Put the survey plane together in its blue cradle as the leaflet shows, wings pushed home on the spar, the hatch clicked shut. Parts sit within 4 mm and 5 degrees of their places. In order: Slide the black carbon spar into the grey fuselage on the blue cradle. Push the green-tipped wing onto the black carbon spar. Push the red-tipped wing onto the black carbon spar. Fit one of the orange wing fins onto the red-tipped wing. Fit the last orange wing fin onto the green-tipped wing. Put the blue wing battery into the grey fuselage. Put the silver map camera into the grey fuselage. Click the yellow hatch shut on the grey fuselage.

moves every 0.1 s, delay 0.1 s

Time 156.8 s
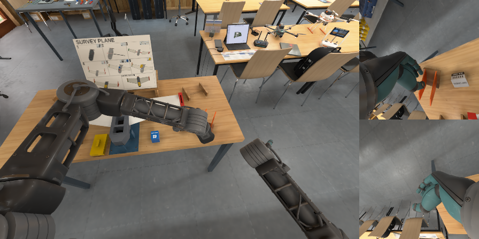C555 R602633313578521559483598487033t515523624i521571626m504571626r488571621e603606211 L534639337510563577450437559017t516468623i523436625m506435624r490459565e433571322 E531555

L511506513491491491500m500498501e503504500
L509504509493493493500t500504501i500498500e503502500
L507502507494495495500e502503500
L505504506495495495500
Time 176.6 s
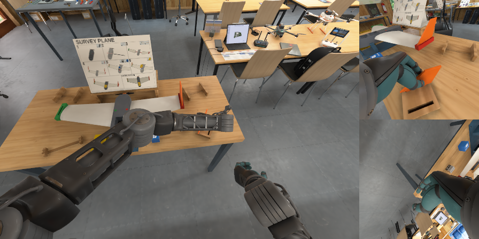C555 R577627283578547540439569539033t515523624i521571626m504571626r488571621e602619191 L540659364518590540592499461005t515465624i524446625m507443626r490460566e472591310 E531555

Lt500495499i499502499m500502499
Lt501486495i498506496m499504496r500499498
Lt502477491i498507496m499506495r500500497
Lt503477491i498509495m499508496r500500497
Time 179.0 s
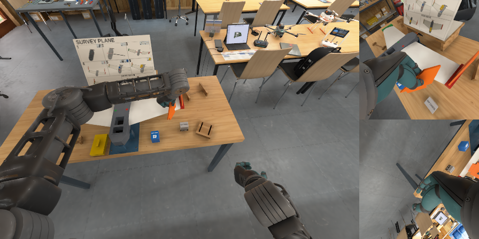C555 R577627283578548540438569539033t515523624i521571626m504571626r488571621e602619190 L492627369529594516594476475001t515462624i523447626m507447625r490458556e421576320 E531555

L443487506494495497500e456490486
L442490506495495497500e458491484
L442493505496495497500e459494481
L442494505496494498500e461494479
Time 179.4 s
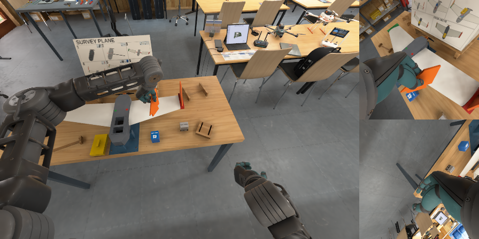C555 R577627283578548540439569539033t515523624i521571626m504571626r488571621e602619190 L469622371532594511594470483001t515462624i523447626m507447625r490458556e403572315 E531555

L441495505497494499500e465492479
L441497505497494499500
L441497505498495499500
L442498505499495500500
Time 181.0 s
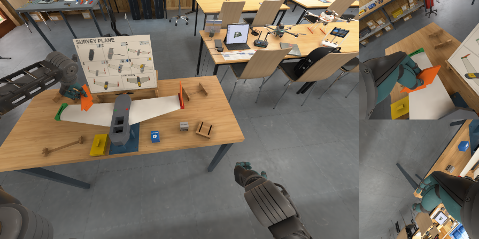C555 R577627283578547540439569539033t515523624i521571626m504571626r488571621e602619190 L377623380520596521597478508001t515462624i523447626m507446625r490458556e367565284 E531555

L457507504503498506500
L458507503503499506500
L459507503503499506500
L461508503503499506500
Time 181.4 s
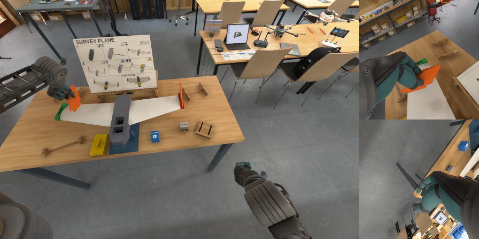C555 R577627283578547540439569539033t515523624i521571626m504571626r488571621e602619190 L360626382512596525599486509001t515462624i523447626m507447625r490458556e366564282 E531555

L461508503503499506500
L461508503503499506500
L460508503503498507500
L462508503503498506500
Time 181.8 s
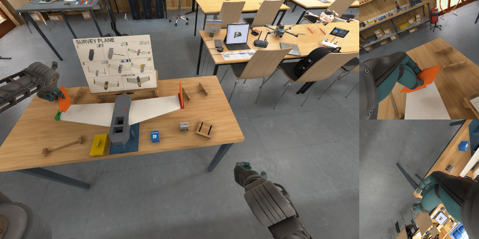C555 R577627283578547540439569539033t515523624i521571626m504571626r488571621e602619191 L343629383503596529599494510001t515462624i523447626m507447625r490458556e366564282 E531555

L468506503503499505500
L476505502502500504500
L487502501
hold
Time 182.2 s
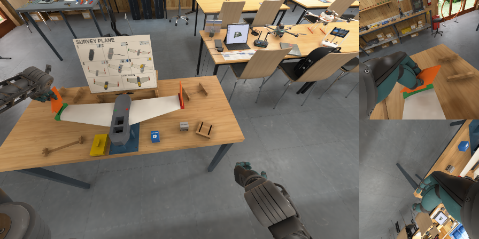C555 R577627283578547540439569539033t515523624i521571626m504571626r488571621e602619191 L331632384497595532599500511001t515462624i523447626m507446625r490458556e366565283 E531555

L499500500
L500500500
hold
L500501500500499501500
L499502499499497502500
L499504499499497502500
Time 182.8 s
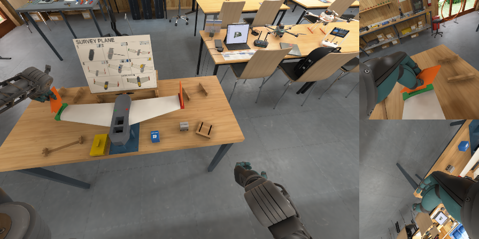C555 R577627283578547540439569539033t515523624i521571626m504571626r488571621e602619191 L330632384496595532599500512001t515462624i523447626m507447625r490458556e367565283 E531555

L499504499499497502500
L499504499499497502500
L500504500
L500505500
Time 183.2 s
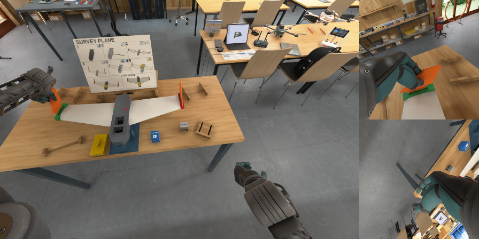C555 R577627283578547540439569539033t515523624i521571626m504571626r488571621e602619191 L330633384492595531599503516001t515462624i523447626m507447625r490458556e368566285 E531555

L500505500
hold
L501502500
L501501500
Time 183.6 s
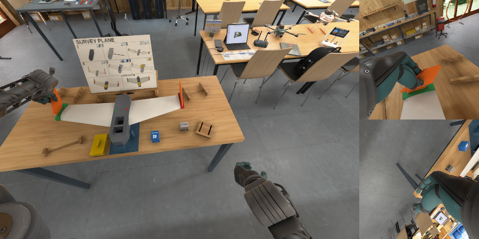C555 R577627283578547540439569539033t515523624i521571626m504571626r488571621e602619191 L330635384491595530599504517001t515462624i523447626m507446625r490458556e368566286 E531555

L502501500
hold
L502500500
hold
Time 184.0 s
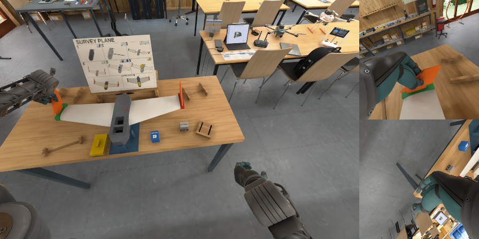C555 R577627283578547540439569539033t515523624i521571626m504571626r488571621e602619191 L330635384491595530599504517001t515462624i523447626m507446625r490458556e368566286 E531555

L501500500
L501500501
L502500501
L501500501
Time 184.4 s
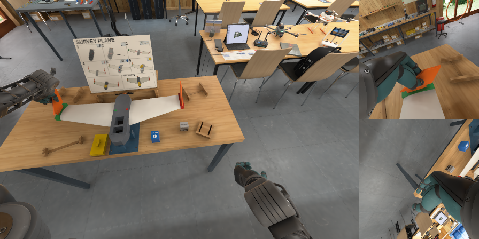C555 R577627283578547540439569539033t515523624i521571626m504571626r488571621e602619191 L331635384491595530598504517001t515462624i523447626m507446625r490458556e368566286 E531555

L498500501t503481493i498513494r500499500
L497501501
L497501501501500499500
L499501499502500500500i497510495
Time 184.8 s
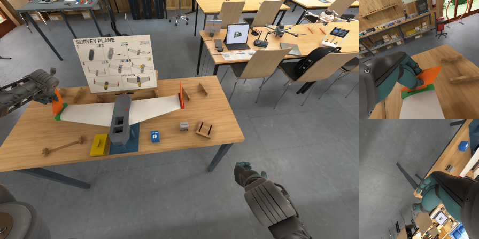C555 R577627283578547540439569539033t515523624i521571626m504571626r488571621e602619191 L330636384491595530599504517001t515463624i524448625m507446625r490457556e368566286 E531555

L499501498503500500500
L500501498503500501500
L500501498503500500500
L501502499502500500500
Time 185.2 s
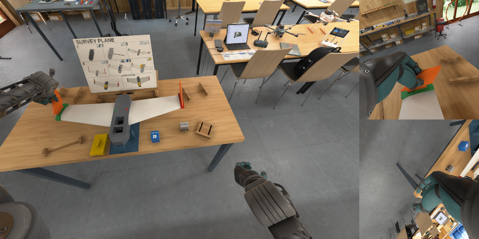C555 R577627283578547540439569539033t515523624i521571626m504571626r488571621e602619191 L330636384491594534598503517001t515463624i524448625m507446625r490457556e367566285 E531555

L500502499502500500500
L501502499502500500500
hold
hold
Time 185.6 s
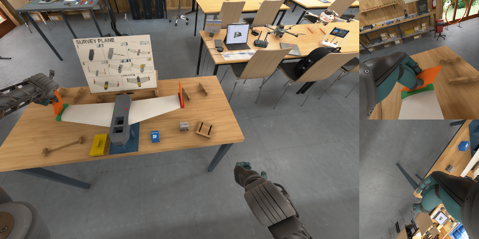C555 R577627283578547540439569539033t515523624i521571626m504571626r488571621e602619191 L330637384491593537598502517001t515463624i524448625m507446625r490457556e367565283 E531555

hold
L500497500
L500493500
L499491501498500500500
